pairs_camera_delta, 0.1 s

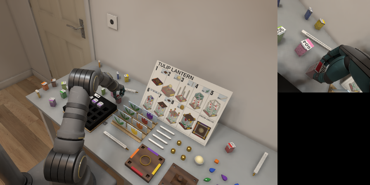R -120 23 1158, -5 76 65, 61 -49 62, 26, tips 13 18 105, 17 57 106, 4 57 105. Base. Camera 1627, 5 -76 -65

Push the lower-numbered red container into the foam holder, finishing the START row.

position x=+1 y=-4 z=-3 grip=-16 thumb thumb_x=+1 thumb_y=+12 thumb_z=-3 index index_x=+0 index_y=-8 index_z=-2 middle middle_x=-1 middle_y=-1 middle_z=-1 | base forward=+0 left=+0 turn_left=+0.0
